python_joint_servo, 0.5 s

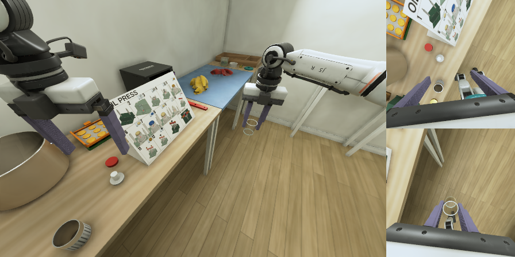R joints 101 34 -97 70 -82 93 -126, 570 -242 153, 0 0 -100, -32 -95 0, 43. L joints 108 57 -78 118 -68 109 -114, 361 240 252, 0 0 -100, 0 -100 0, 128. Torso joints 402. Base. Head 0 41. Camera 154 1 499, 75 0 -66, 0 -100 0
right.servo_j([1.759, 0.596, -1.684, 1.217, -1.425, 1.620, -2.202])
right.gripper.move(0.043)
left.servo_j([1.880, 0.988, -1.357, 2.051, -1.187, 1.894, -1.995])
left.gripper.move(0.128)
torso.move(0.402)
base.move(0.000, 0.000, 0.000)
head.move(0.001, 0.722)

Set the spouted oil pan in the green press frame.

right.servo_j([1.761, 0.598, -1.684, 1.222, -1.425, 1.622, -2.199])
right.gripper.move(0.040)
left.servo_j([1.881, 0.991, -1.356, 2.057, -1.185, 1.894, -1.993])
base.move(0.134, -0.015, -0.221)
